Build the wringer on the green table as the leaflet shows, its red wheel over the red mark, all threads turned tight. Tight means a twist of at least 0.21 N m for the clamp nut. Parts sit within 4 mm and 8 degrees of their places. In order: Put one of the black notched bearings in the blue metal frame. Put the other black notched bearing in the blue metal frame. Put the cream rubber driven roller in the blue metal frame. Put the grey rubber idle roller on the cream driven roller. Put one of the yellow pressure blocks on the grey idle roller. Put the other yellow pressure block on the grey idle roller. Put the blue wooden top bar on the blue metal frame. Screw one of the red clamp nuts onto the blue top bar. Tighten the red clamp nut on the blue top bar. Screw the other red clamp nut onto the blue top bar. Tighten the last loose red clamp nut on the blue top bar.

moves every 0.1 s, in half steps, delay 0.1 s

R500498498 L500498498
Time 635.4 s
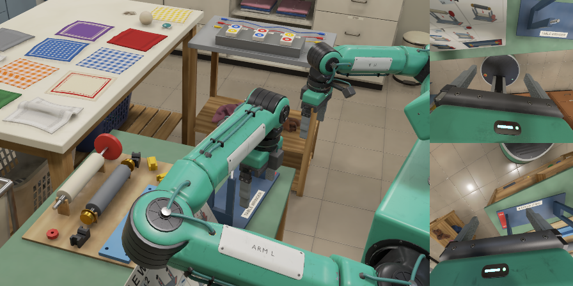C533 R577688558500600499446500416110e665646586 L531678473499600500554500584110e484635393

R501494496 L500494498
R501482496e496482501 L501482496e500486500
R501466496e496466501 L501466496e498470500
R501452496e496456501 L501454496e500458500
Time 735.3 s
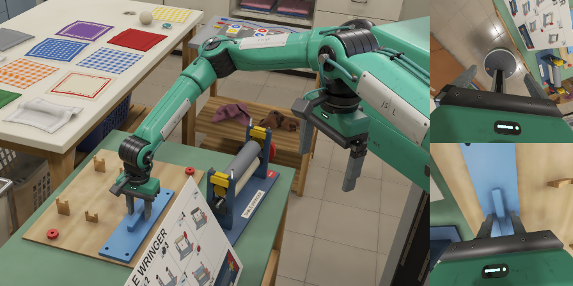C533 R457742517500600500405500532041e509645583 L553628428500600499451501587110e601585348

hold
hold
R502496499500500500460
hold
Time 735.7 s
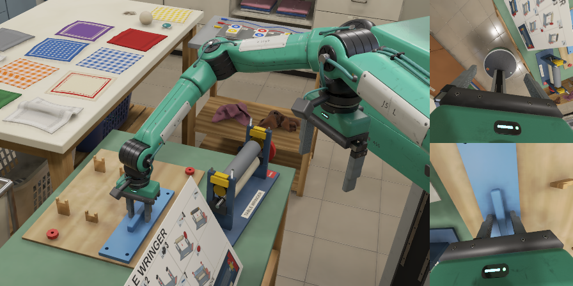C533 R457744518500600500405500532041e509645582 L553628428500600499451501587110e601585348

hold
hold
R502494500
R502480500
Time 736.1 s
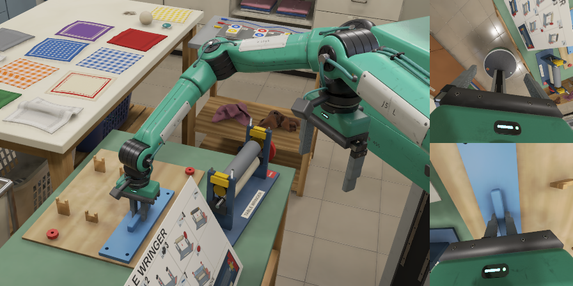C533 R457743517500600500405500532018e509645582 L553628428500600499451501587110e601585348

R502462499
R504434499
R504414501
R502420500e499468514
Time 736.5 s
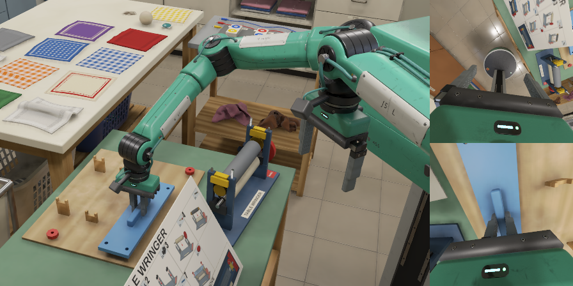C533 R457736517500600500405500532018e509642585 L553628428500600499451501587110e601585348

R502440499e498476508
R504468499e498488501
R502488499
hold
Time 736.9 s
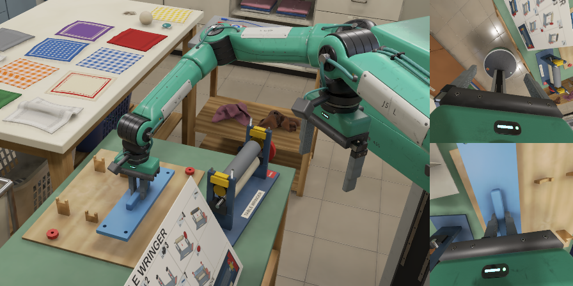C533 R457723518500600500405500532018e510636588 L553628428500600499451501587110e601585348

hold
hold
L504494499
Re498494493 L504488499e498492500
Re496490491 L504482499e498484500
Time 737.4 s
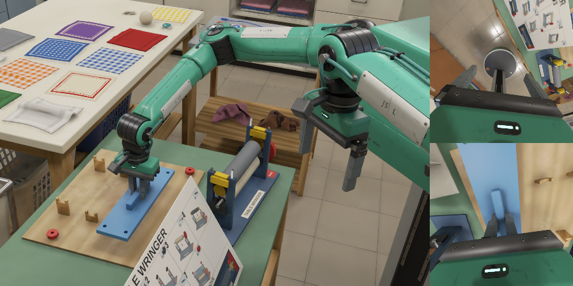C533 R457724518500600500405500532018e510636588 L553628428500600499451501587110e601585348

R502498499e497486489 L504476499e498480500
Re497486487 L504470499e498474500
Re497482487 L502466499e498468500
Re496480485 L502464499e498466500
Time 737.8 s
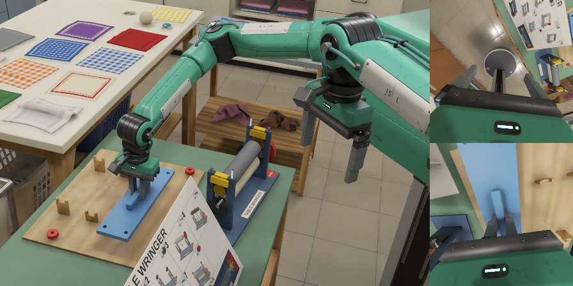C533 R457724517500600500405500532018e509633587 L553623428500600499451501587110e601580348

Re496478485 L504460499e498464500
Re496478485 L504458499e498464500
Re498480483 L504460499e498464500
Re498482483 L504462499e498464500
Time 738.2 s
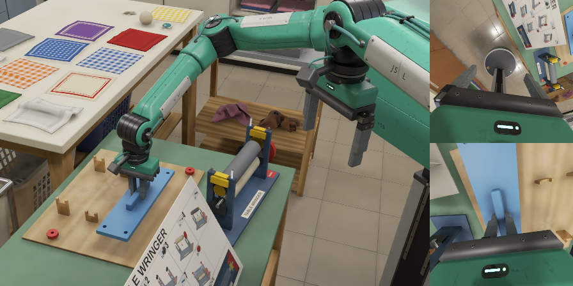C533 R457724517500600500405500532018e509628584 L553614428500600499451501587110e601571348

R502496499e498482483 L504464499e498466500
Re497484485 L504468499e498472501
Re497488487 L504472499e498478501
R502494499e498490489 L504478499e498482501
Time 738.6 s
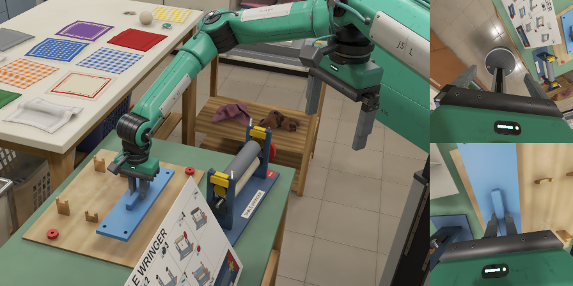C533 R457724517500600500405500532018e509624582 L553606428500600499451501587110e601563348

R502492499e498494491 L504484501e498488500
Re498498493
hold
R502494500
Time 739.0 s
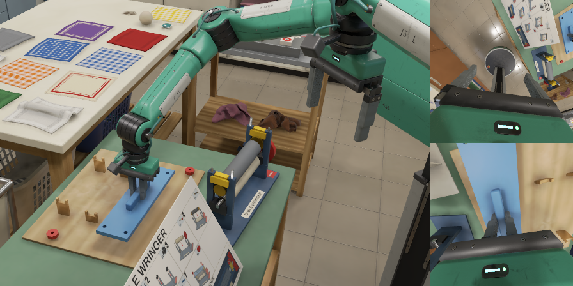C533 R457724517500600500405500532018e509622580 L553603428500600499451501587110e601560348

hold
hold
R502480499
R504462501
R513434507
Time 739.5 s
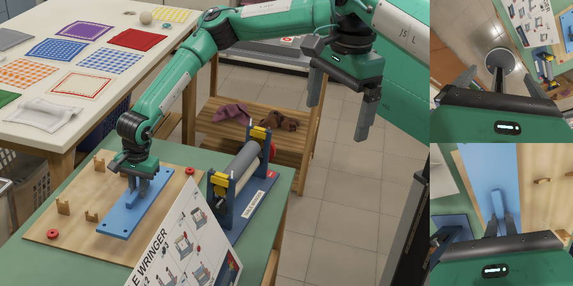C533 R457721517500600500405500532018e509622581 L553603428500600499451501587110e601560348

R524416518500502500500
R542414537
R561424554500504500500 L504498499
R576440566
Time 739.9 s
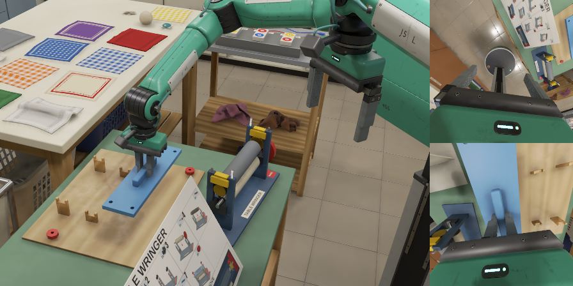C533 R463705523500600500406500533018e512613591 L553603428500600499451501587110e601560348

R585452572500504498500
R593458568500506498500
R599458559500506498500
R604458548500506500500
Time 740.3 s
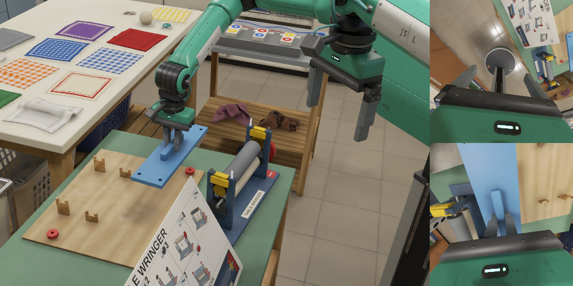C533 R481695538500600500407500537018e525603609 L553603428500600499451501587110e601560348

R610458537500506500500
R614458524500506498500
R614460513500504498500
R610462506500504498500
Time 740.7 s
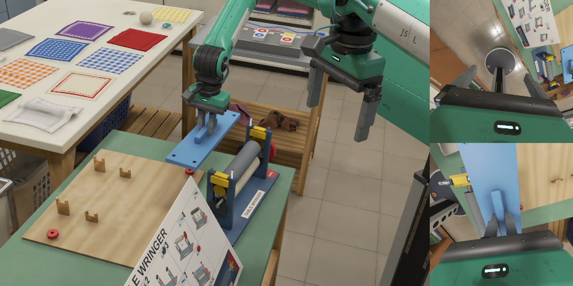C533 R505686546500600500409500541018e539593622 L553603428500600499451501587110e601560348

R604466503500504498500
R584482500500504500500
R564500499
R539518499500502498500
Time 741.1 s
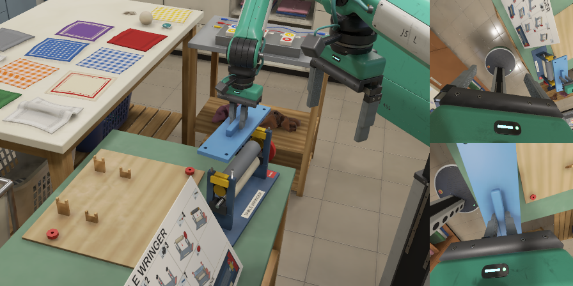C533 R525681546499600500410500543018e549586627 L553603428500600499451501587110e601560348

R518530500 L502498499
R508526500
R504512499
hold
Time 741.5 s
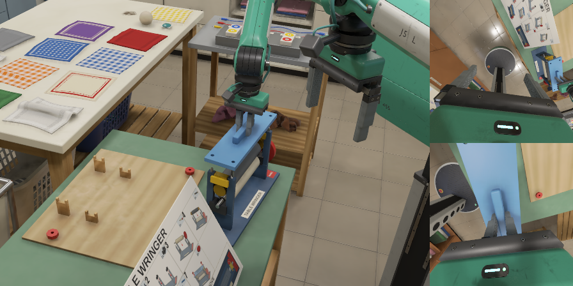C533 R528687546501600500410501544018e547587626 L553603428500600499451501587110e601560348

R504496499
hold
hold
hold
hold
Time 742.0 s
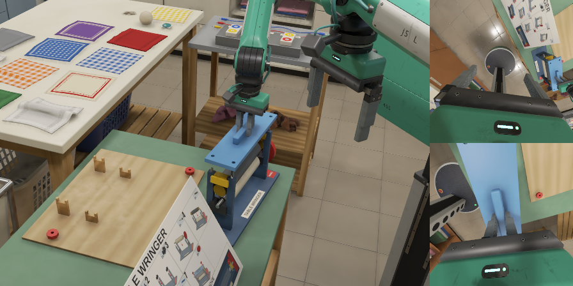C533 R528687546501600500410501544018e547587626 L553603428500600499451501587110e601560348

hold
hold
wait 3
R502500499
R502504500500500502500
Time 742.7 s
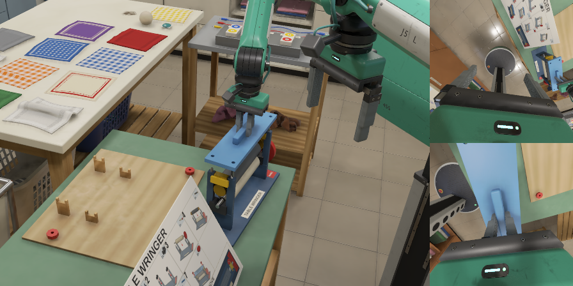C533 R528687546501600500410501544018e547587626 L553603428500600499451501587110e601560348

R502506500
R504506501
R504506499
R504506499
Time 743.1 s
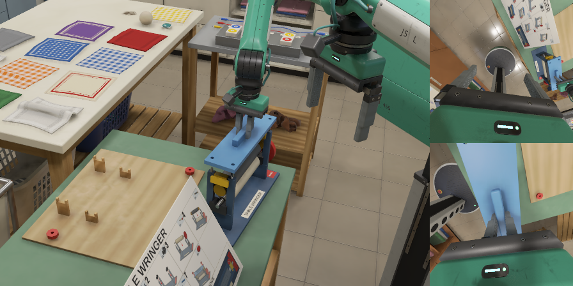C533 R528689546500600500410500544018e546588626 L553603428500600499451501587110e601560348

R502506499
R502508500
R502508500
R502506499
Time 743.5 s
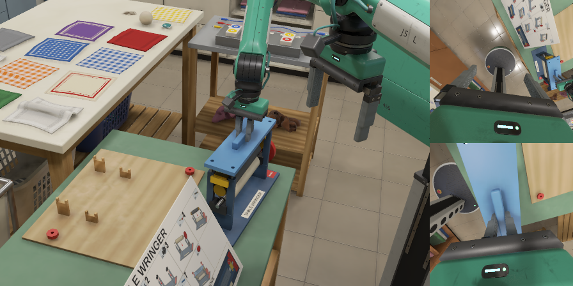C533 R528691547500600500410500544018e545589625 L553603428500600499451501587110e601560348

R503506497
R502506499
R504506499
R504506499
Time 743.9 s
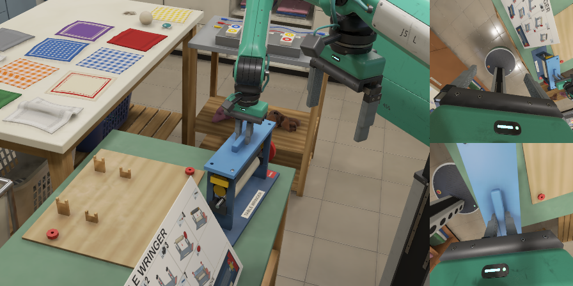C533 R528693546500600500410500544018e544590625 L553603428500600499451501587110e601560348

R502506500
R502508500
R504508499
R504506499
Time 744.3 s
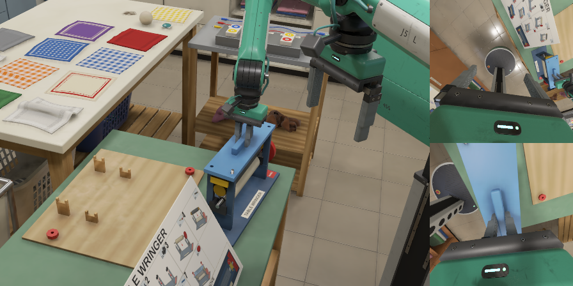C533 R528696546500600500410500544018e543591624 L553603428500600499451501587110e601560348

R502504499
hold
R502498499500500500513
hold
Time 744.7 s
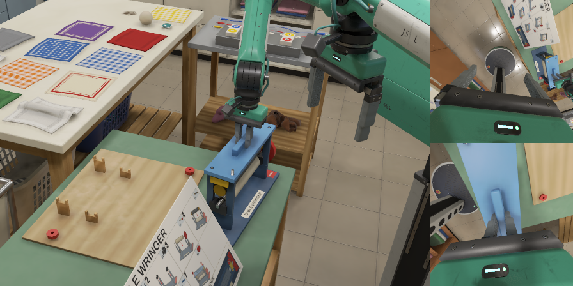C533 R528696546500600500410501544018e543592624 L553603428500600499451501587110e601560348

hold
hold
hold
hold
R504482501
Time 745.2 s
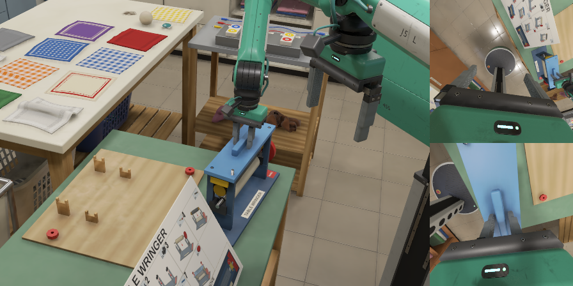C533 R528696546501600500410501544031e543592624 L553603428500600499451501587110e601560348

R502464500
R495446505500494500500
R486438515500484500500
R471458526500472500500
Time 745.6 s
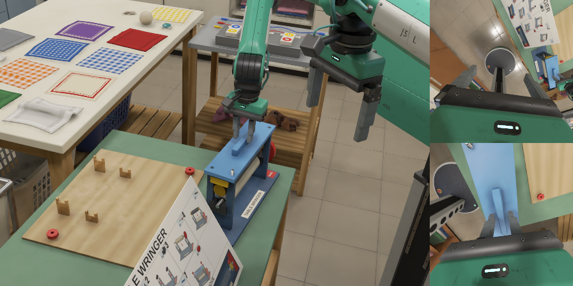C533 R528689547501600500409501542031e546588626 L553603428500600499451501587110e601560348

R456488539500460500500
R438520551500448500500
R428542559502440500517
R425550562502436500500
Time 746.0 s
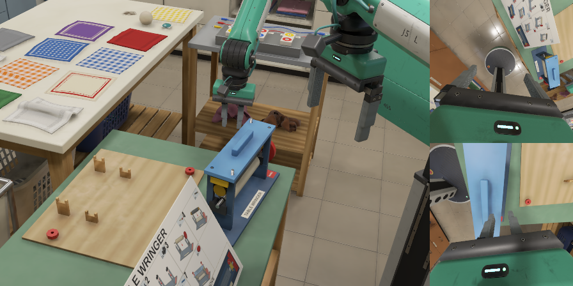C533 R518686555501600499401501514031e551583628 L553603428500600499451501587110e601560348

R425550562500436500500
R428560559500436500500
R433572554502440500500
R445590546502452500500
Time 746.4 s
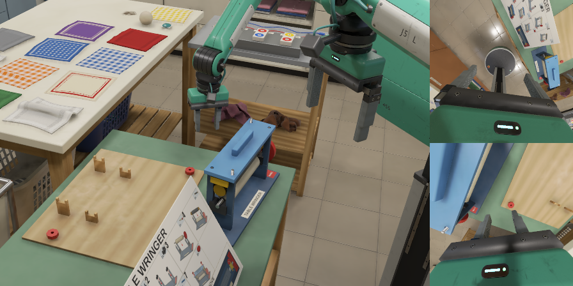C533 R500699569501600500406501466048e547587626 L553603428500600499451501587110e601560348

R457602535500462502500
R474602521500476502500
R489596510501488502500
R500578502
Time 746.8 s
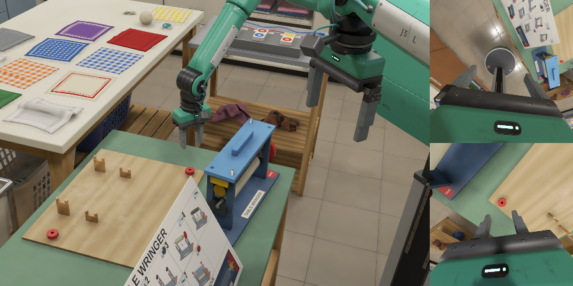C533 R490721577501600500419501441048e538598620 L553603428500600499451501587110e601560348

R504554499e473534475
R504530499500500500500e481516483
R500512498e494514492
R504504499e500510498
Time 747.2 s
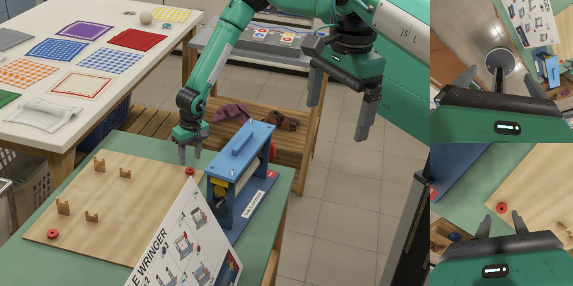C533 R490734577500600500420500439048e533606616 L553603428500600499451501587110e601560348

Re497502497
hold
hold
hold
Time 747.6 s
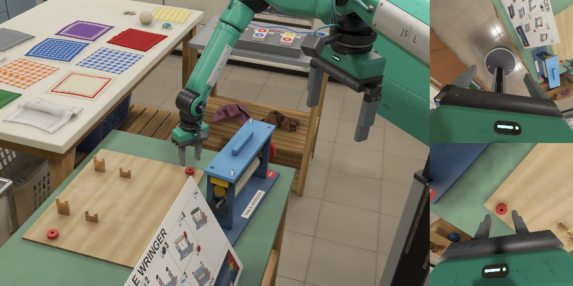C533 R490735577501600500420501439048e533606616 L553603428500600499451501587110e601560348

hold
hold
R502514499
R502532499500500502500
R502542499
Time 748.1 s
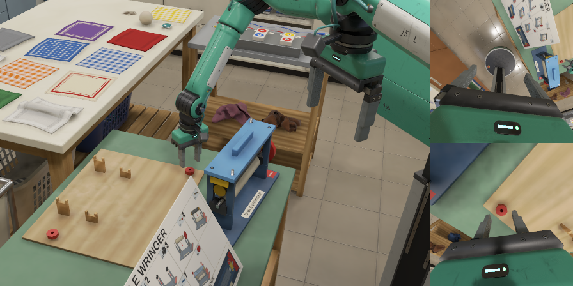C533 R490738577500600500420501440048e532607615 L553603428500600499451501587110e601560348

R502544499
R502532499
R502516499500498500500
hold
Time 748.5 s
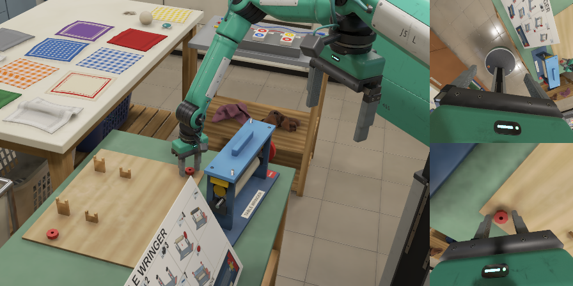C533 R490746577500600500420500439048e530613612 L553603428500600499451501587110e601560348

hold
R502496500500500500460
R502498500500500500460
R502498499500500502460
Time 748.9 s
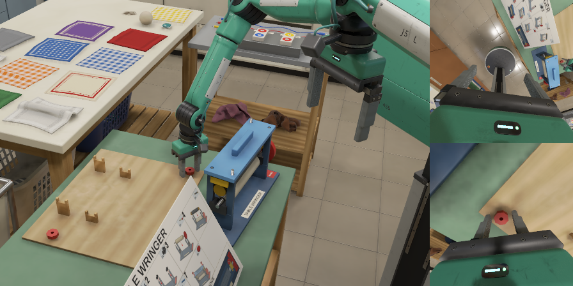C533 R490746577500600500421500439048e530614611 L553603428500600499451501587110e601560348

R502498499
hold
hold
R502496499500500500466
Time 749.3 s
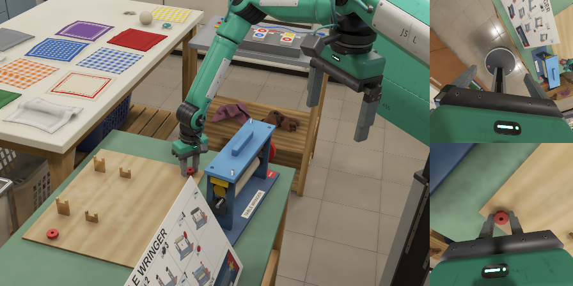C533 R490746577500600500421499439029e530614611 L553603428500600499451501587110e601560348

hold
R502494499
R502482499
R502464500
R502436500
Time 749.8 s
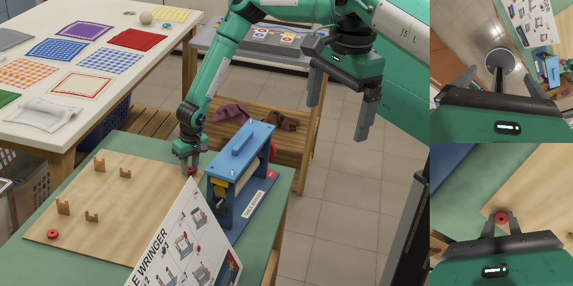C533 R490745577500600500421500439029e530613612 L553603428500600499451501587110e601560348

R504416501
R504424499
R504444499
R500468498
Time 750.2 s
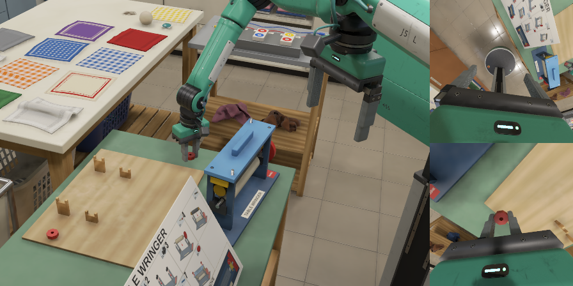C533 R490730577499600500421499439029e535603618 L553603428500600499451501587110e601560348

hold
R502498499
hold
hold
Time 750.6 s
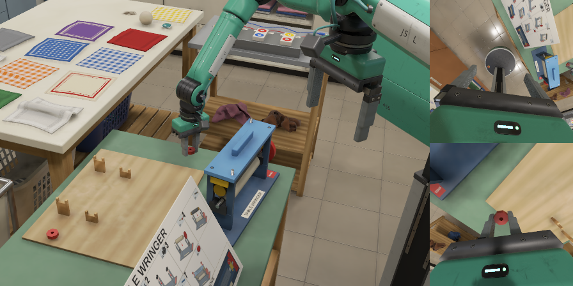C533 R490726577500600500421500439029e536601619 L553603428500600499451501587110e601560348

hold
R502482500
R502462499
R506432493500496500500
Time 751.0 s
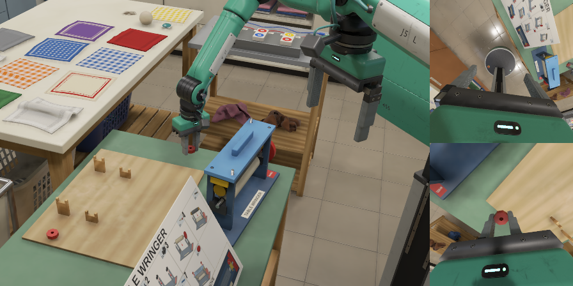C533 R490724577500600500421499439029e537600619 L553603428500600499451501587110e601560348

R512408486500490500500
R521398466500476500500
R528402445500462498500
R534424428500450498500
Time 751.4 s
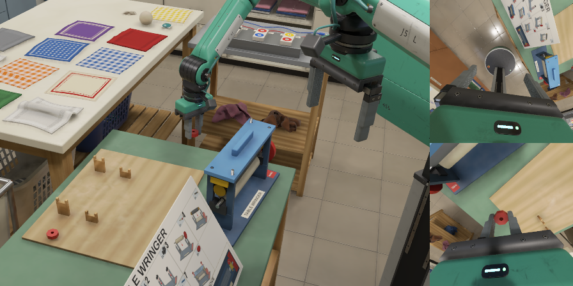C533 R493705572499600500430499429029e543591624 L553603428500600499451501587110e601560348

R539450417500440500500
R542464412500436500500
R542468412500436498500
R544470412500436498500
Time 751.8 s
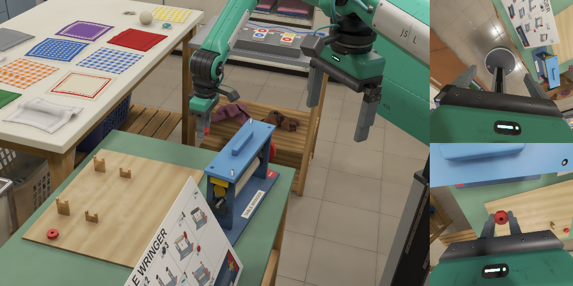C533 R501694554500600500468500405029e543591624 L553603428500600499451501587110e601560348

R544470412500436500500
R544470412500438500500
R542470412500438500500e453534464
R542472413500438500500e449534457
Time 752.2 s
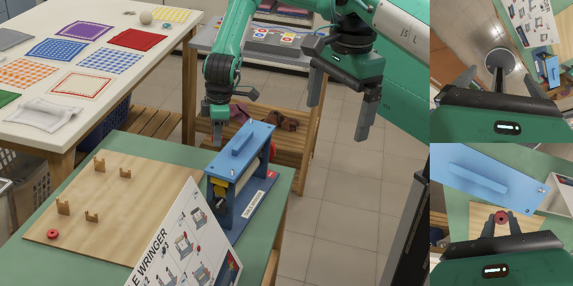C533 R510687535500600500516500401029e536598619 L553603428500600499451501587110e601560348

R539472417500440500500
R536476429500448500500
R531482442500458500500
R522496460500472500500
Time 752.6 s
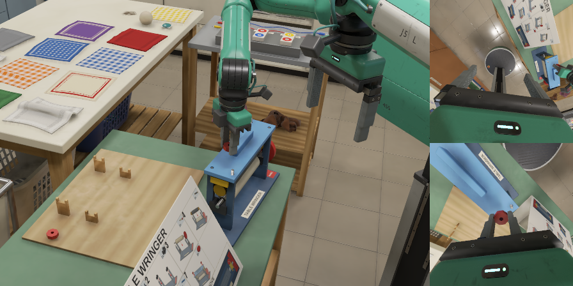C533 R518682518500600500556500417029e525605609 L553603428500600499451501587110e601560348

R514508477500482500500
R507512489
R503510497
hold
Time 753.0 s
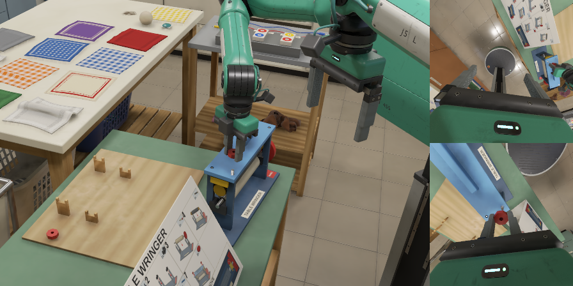C533 R520684513500600500565500424029e521609604 L553603428500600499451501587110e601560348

R504500499
hold
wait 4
R502500499
R500502498500500498500
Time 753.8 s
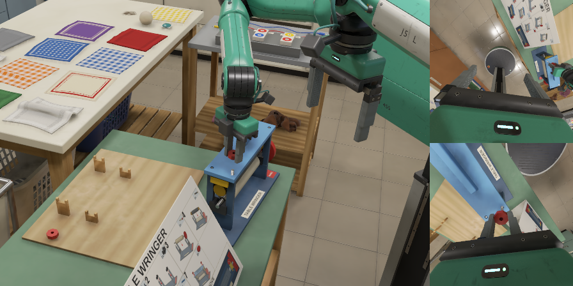C533 R520684513500600500565500424029e521609604 L553603428500600499451501587110e601560348

R501506496
R501508496
R502508499
R504508501
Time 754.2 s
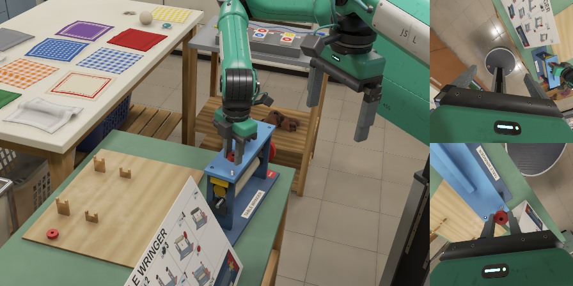C533 R520686513501600500565499424029e520610603 L553603428500600499451501587110e601560348

R504508501
R502508499
R502508499
R502508499
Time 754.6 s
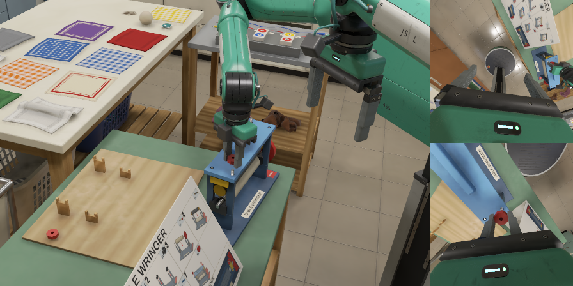C533 R520688513501600500565499424029e520611603 L553603428500600499451501587110e601560348

R502508499
R502508499
R502510499
R502510499
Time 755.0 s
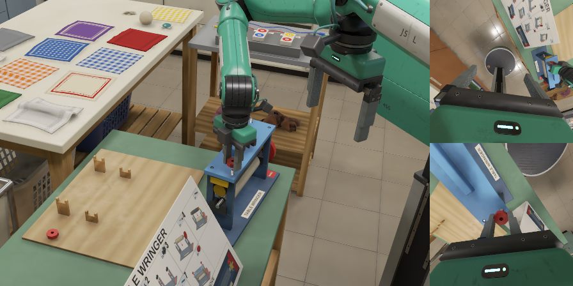C533 R520691513501600500565499424029e520612603 L553603428500600499451501587110e601560348

R504508501
R504508501
R502508499
R502508499
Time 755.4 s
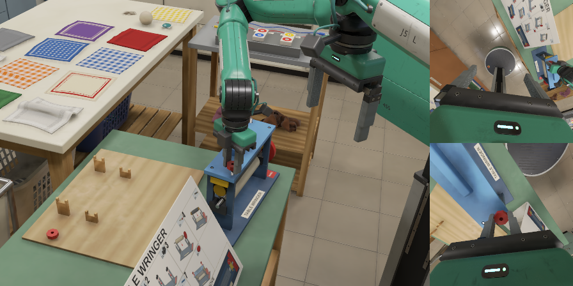C533 R520693513501600500565499424029e520613602 L553603428500600499451501587110e601560348

R502498499
hold
hold
hold
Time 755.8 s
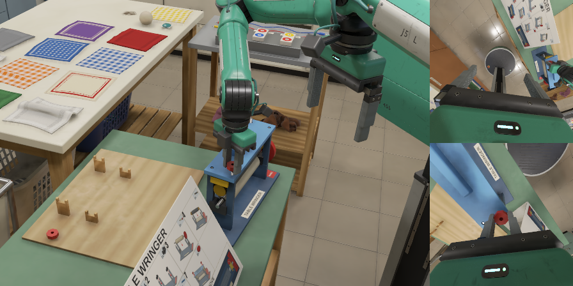C533 R520693513501600500565499424029e520613602 L553603428500600499451501587110e601560348

hold
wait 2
R502500499
R502502499
R502504500
